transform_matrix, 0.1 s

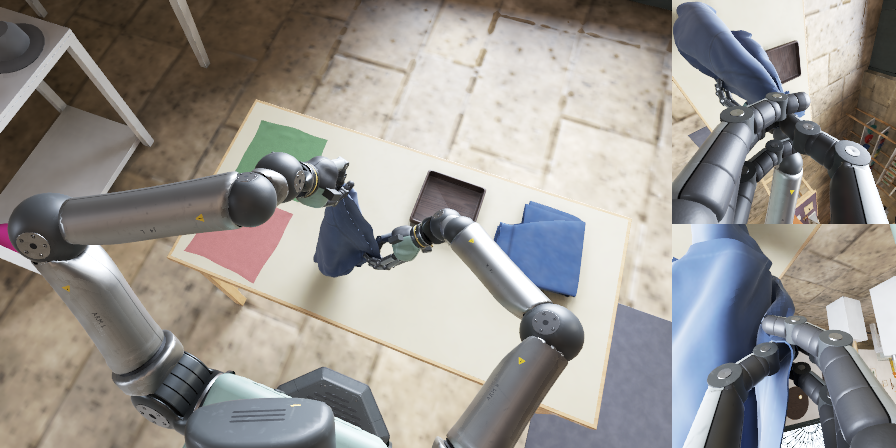R 533 11 314, -37 62 -70, -86 -51 0, 0, tips 0 -3 144, 23 -8 141, 0 14 150, -23 -4 143. L 542 106 660, 50 -18 -85, 81 -24 53, 0, tips 0 5 141, 23 12 141, 0 -8 150, -23 12 141. Base. Camera 174 -69 1443, 34 17 -93, 38 -93 -3
right matrix: 0.354 -0.860 -0.367 0.533 -0.599 -0.510 0.617 0.011 -0.718 0.001 -0.696 0.314; gripper: 0.000; thumb: 0.000 -0.003 0.144; index: 0.023 -0.008 0.141; middle: 0.000 0.014 0.150; ring: -0.023 -0.004 0.143
left matrix: 0.299 0.812 0.501 0.542 0.954 -0.239 -0.182 0.106 -0.028 0.533 -0.846 0.660; gripper: 0.000; thumb: 0.000 0.005 0.141; index: 0.023 0.012 0.141; middle: 0.000 -0.008 0.150; ring: -0.023 0.012 0.141
base: 0.000 0.000 0.000

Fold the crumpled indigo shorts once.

right matrix: 0.353 -0.860 -0.368 0.532 -0.600 -0.510 0.617 0.011 -0.718 0.003 -0.696 0.314; thumb: 0.000 0.020 0.130; index: 0.023 -0.009 0.141; middle: 0.000 -0.009 0.140; ring: -0.023 -0.009 0.141
left matrix: 0.299 0.812 0.502 0.542 0.954 -0.239 -0.181 0.106 -0.027 0.533 -0.846 0.661; thumb: 0.000 -0.006 0.134; middle: 0.000 0.013 0.139; ring: -0.023 0.011 0.141
